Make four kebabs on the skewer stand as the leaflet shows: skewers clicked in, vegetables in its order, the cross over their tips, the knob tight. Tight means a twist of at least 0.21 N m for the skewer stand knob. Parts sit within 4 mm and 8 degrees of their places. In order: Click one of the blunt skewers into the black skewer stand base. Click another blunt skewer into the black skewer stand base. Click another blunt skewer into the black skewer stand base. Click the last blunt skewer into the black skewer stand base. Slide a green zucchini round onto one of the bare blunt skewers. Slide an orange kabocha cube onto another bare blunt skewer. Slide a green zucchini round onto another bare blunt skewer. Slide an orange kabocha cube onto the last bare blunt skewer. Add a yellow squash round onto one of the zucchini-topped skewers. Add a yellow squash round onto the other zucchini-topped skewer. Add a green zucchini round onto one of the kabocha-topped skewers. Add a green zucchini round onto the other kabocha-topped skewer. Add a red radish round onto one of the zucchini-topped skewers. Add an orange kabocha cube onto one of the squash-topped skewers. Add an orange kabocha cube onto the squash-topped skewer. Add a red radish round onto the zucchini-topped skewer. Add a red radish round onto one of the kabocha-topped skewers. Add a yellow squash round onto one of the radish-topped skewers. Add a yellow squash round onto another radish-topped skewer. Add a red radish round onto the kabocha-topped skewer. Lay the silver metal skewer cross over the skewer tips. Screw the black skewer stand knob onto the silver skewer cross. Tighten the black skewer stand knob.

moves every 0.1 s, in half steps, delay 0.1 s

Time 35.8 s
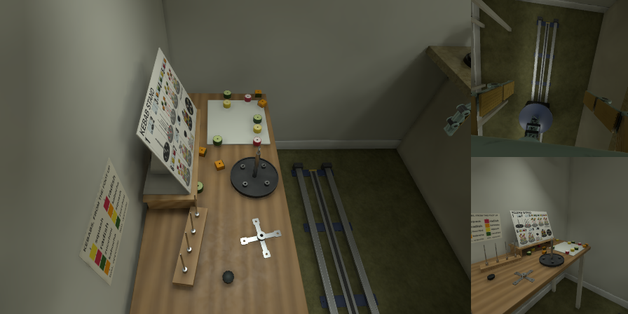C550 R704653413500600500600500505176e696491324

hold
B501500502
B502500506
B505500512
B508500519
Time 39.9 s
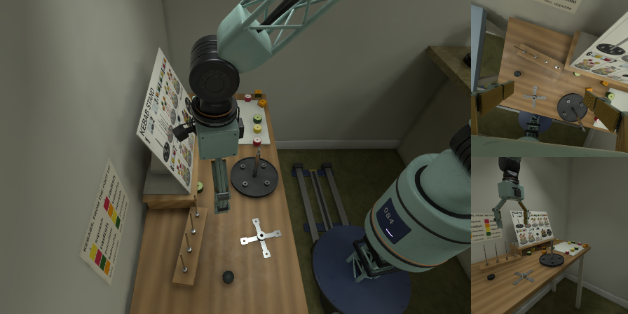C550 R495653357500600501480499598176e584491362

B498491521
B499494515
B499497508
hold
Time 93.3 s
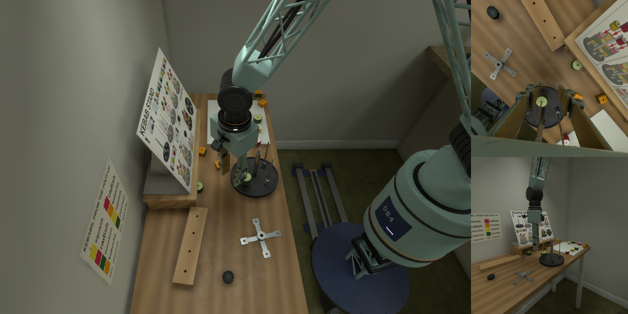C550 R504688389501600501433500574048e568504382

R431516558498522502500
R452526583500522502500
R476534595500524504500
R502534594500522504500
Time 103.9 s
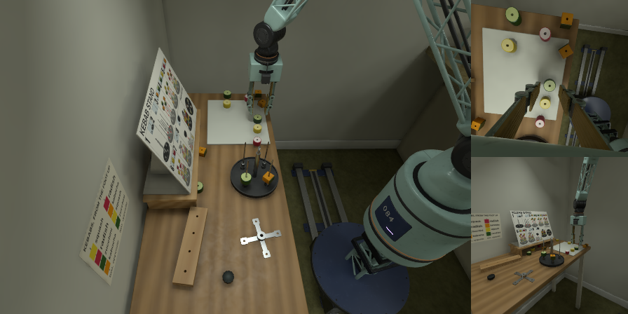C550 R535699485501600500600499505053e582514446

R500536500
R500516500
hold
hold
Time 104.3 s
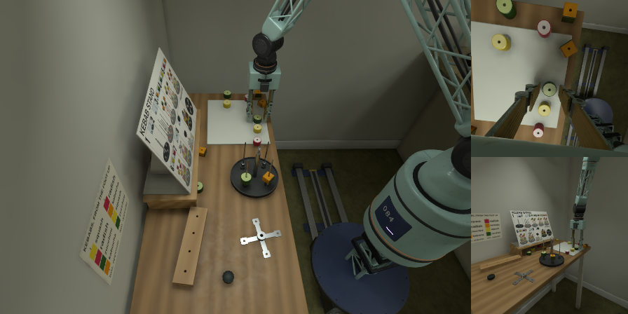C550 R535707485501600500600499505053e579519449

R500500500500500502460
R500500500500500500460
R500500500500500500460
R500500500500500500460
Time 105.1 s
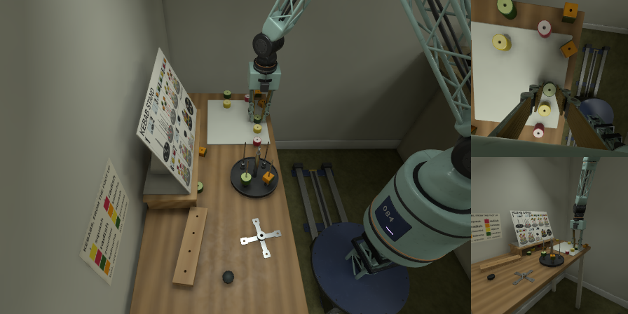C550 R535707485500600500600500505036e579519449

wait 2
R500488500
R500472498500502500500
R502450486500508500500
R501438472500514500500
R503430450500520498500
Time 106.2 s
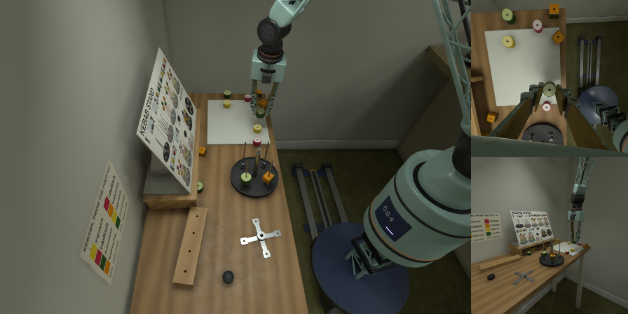C550 R536687471499600502599501485036e588502433

R502440416496524498500
R504444414496526498500
R504446412496526498500
R504452408496526498500
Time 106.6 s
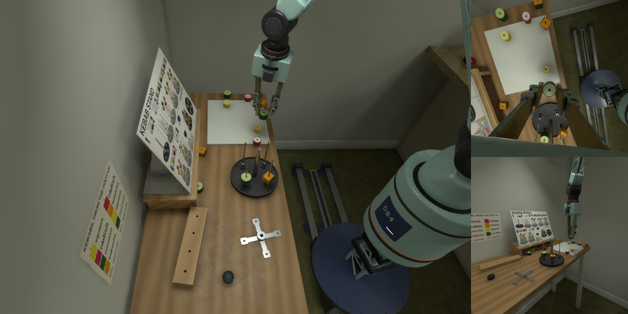C550 R536674454500600502594501467036e595492418

R502454406496526500500
R502464404496526500500
R504472404496524498500
R502490412494522498500
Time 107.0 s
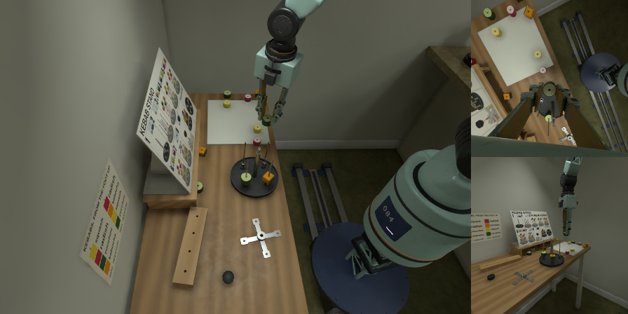C550 R537665437499600502587502451036e602484404

R502506426494518498500
R501518450494514500500
R501522472496510500500
R500514490
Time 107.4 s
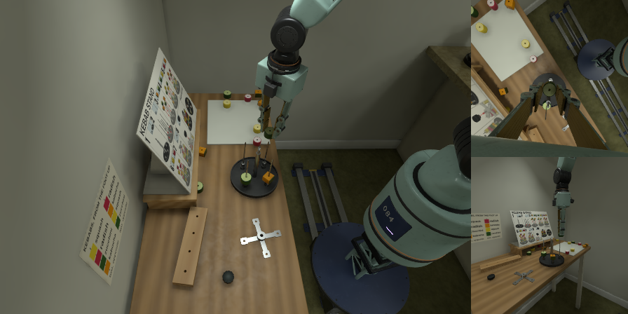C550 R538664419500600501578501438036e602483396

hold
hold
R500500500
R500502498
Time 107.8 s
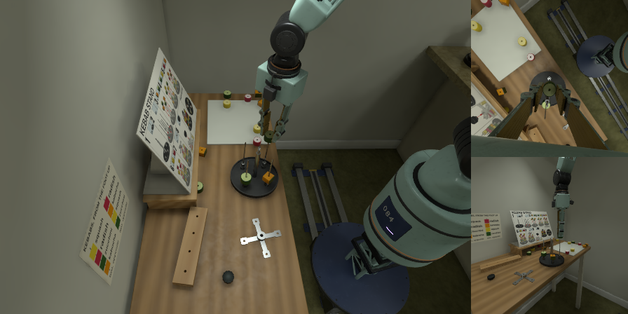C550 R538666417500600500577500436036e601483396

R500510498
R500522500
R500530500
R500536500
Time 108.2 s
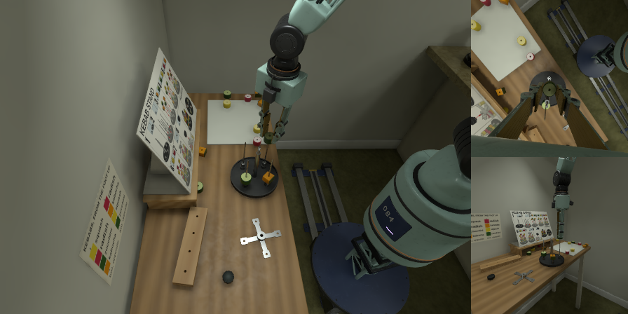C550 R538667417500600500577500436036e599484397

R500548500
R500564500
R500578500
R500582500
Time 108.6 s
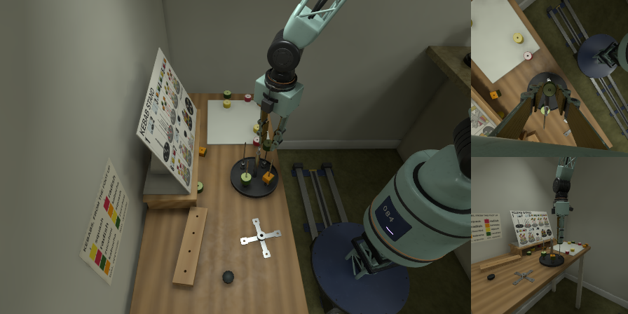C550 R538678417501600500577499436036e590490400

R500574500
R500560500
R500542500
R500530500500500502517
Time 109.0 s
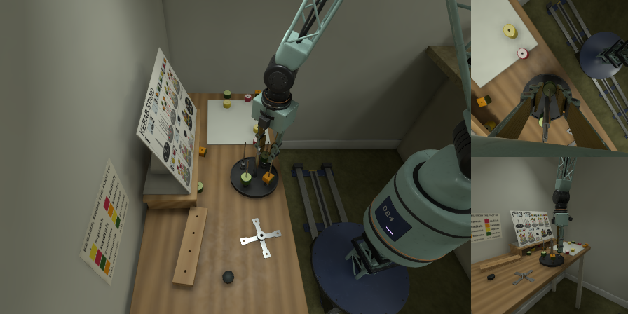C550 R538694417501600500577499436036e577499404

hold
R500504500
hold
hold
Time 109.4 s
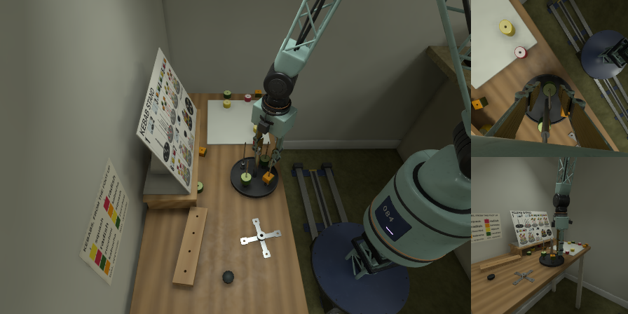C550 R538698417500600500577500436053e574502405

hold
R500486500
R500468500500498500500
R502444502500492500500
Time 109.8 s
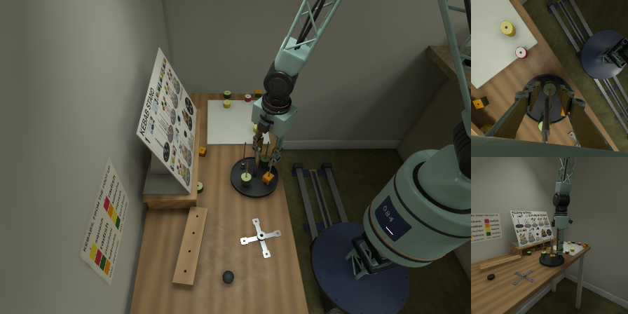C550 R538696417500600500577500436053e575501405

R500428510500482500500
R501418526500472498500
R501416546500466498500
R504432566500464498500
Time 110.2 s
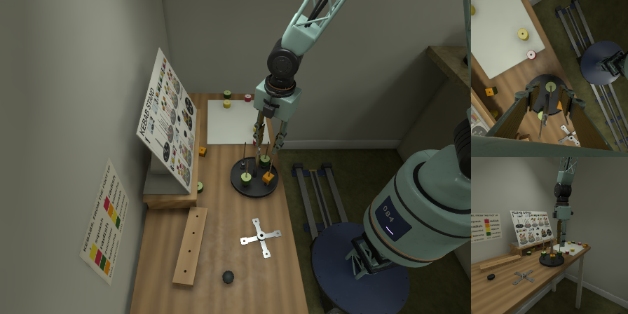C550 R538681421500600500586501449053e587492402

R504446584500462498500
R504466594500462498500
R504478600502464498495
R504490602502464500500
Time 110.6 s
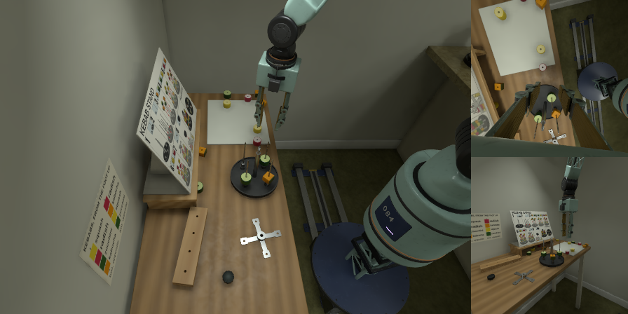C550 R539670438500600499597500475053e598488408

R504498604502462500500
R506504606504462500500
R506512604504464500500
R506518602504464500500
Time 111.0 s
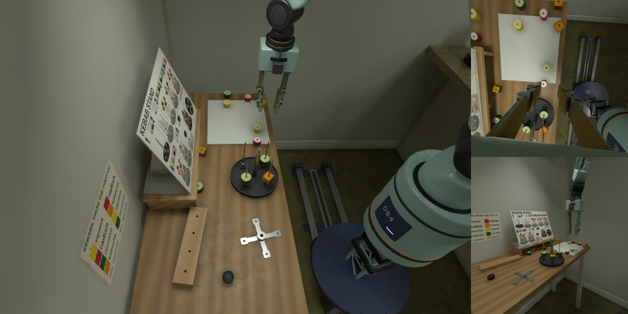C550 R540669457500600498600500499048e599490420

R506522602504462500500
R504526600506462500500
R504530600506464500500
R504536598504464500500
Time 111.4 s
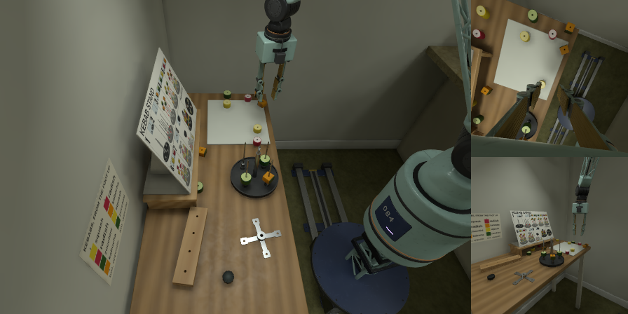C550 R541674481500600498595501530048e598496433

R506542596504464500500
R506546592504462500500
R504552588504462500500
R504554576506466502500
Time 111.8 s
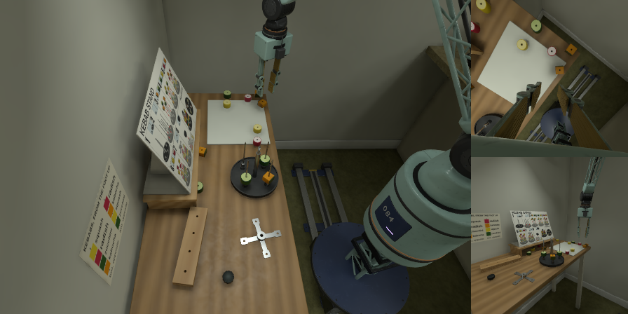C550 R541681498501600498586501551048e595506448

R503554562506472502500
R503542542506480502500
R503530526504486500500
R502514510
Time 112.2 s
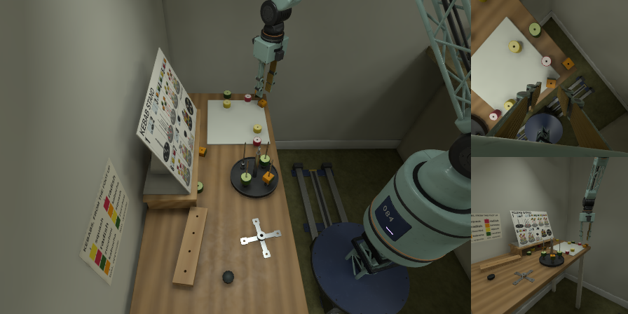C550 R542692512500600499572501569048e592515458

hold
R500502500
hold
hold
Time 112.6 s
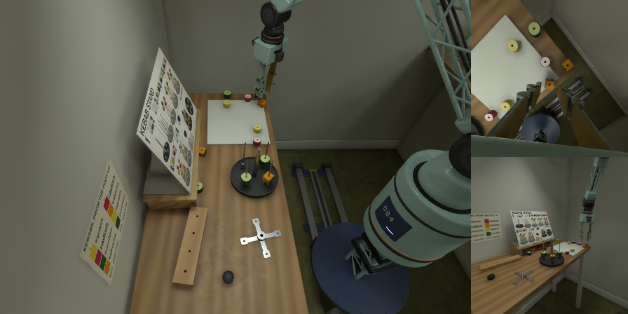C550 R542694513501600500571500570048e592516459

hold
R500514500
R498530500
R498548500
R498556500
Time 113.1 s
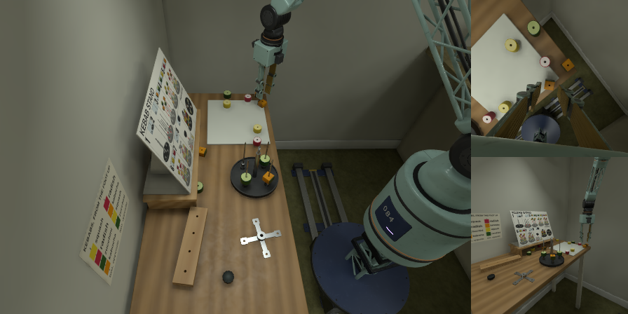C550 R542697513500600500571500570048e590518461

R500552500
R500536500
R502516500
hold
